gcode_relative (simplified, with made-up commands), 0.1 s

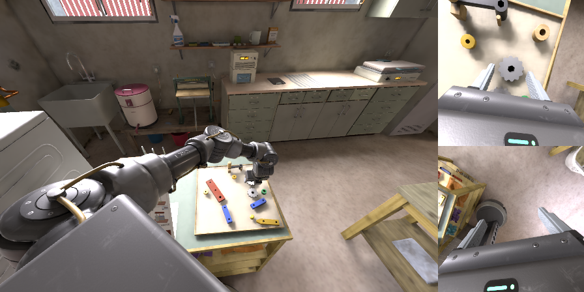R 450 -468 1202, 0 0 -100, 0 -100 0, 110. L 643 187 838, 28 23 -93, 64 -77 0, 67. Base. Head 35 41. Camera 119 48 1545, 61 43 -66, 57 -82 0

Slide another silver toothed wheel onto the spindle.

T2 G91 G1 X-0.5 Y-0.2 Z-3.9
